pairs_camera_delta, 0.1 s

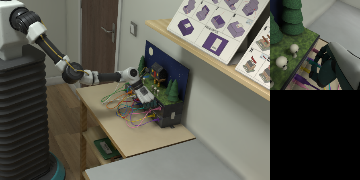R 93 95 1889, 22 74 64, 58 43 -69, 1, tips 19 35 106, 19 56 108, 7 45 63, -10 43 56, -22 41 51. Base. Camera 1067, 8 -88 -47

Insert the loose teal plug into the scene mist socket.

position x=+1 y=-1 z=+0 rotation rx=+0.0 ry=+0.4 rz=+0.3 grip=-1 thumb thumb_x=+0 thumb_y=+4 thumb_z=-2 index index_x=+1 index_y=-6 index_z=-3 middle middle_x=+0 middle_y=+0 middle_z=+1 ring ring_x=+0 ring_y=+0 ring_z=+0 little little_x=+0 little_y=+0 little_z=+0 | base forward=+0 left=+0 turn_left=+0.0
